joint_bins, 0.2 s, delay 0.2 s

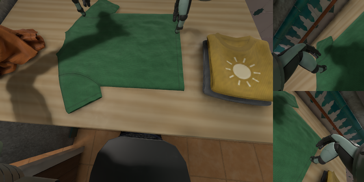R joints 132 63 -84 115 -133 97 -126, 586 -84 862, -3 0 -100, 100 0 -3, 36, tips 13 15 104, 18 64 105, 3 65 105. L joints 93 68 -38 103 99 -110 85, 660 224 857, -1 0 -100, -100 0 1, 36, tips 13 -15 104, 18 -64 105, 4 -65 105. Torso joints 44. Base. Head 5 45. Camera 292 8 1081, 32 6 -95, 8 -100 -4

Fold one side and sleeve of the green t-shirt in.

122 122 127 106 129 117 118 126 128 128 128 128 128 128 128 128 128 133 110 126 97 112 139 108 126 128 128 128 128 128 128 128 128 128 128 128 128 128 128 128
